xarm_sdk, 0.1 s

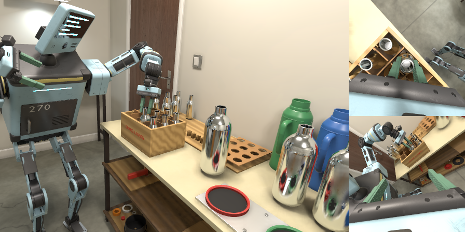R 437 -122 392, -6 88 -48, 84 -22 -50, 110. L 483 320 197, 16 -31 -94, -89 -46 0, 30. Base. Camera 1337 -351 542, -66 68 -32, 70 71 8
right.set_servo_cartesian([436.9, -122.5, 392.0, -133.7, -46.1, 38.6])
right.set_gripper_position(850)
left.set_servo_cartesian([482.6, 319.6, 197.4, -179.9, -20.5, -62.7])
left.set_gripper_position(233)
base.move(0.0, 0.0, 0.0)

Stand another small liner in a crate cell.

right.set_servo_cartesian([436.8, -122.9, 391.9, -133.7, -46.2, 38.6])
left.set_servo_cartesian([483.3, 319.5, 175.4, -179.8, -20.5, -62.7])
left.set_gripper_position(153)
base.move(0.1, -0.1, 0.0)
